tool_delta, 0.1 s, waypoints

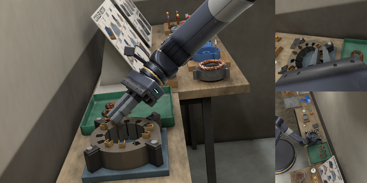R -106 366 767, -76 53 -37, -45 -1 89, 13. Camera 446, -5 37 93, 99 14 0

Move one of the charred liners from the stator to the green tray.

R515500490499500501487
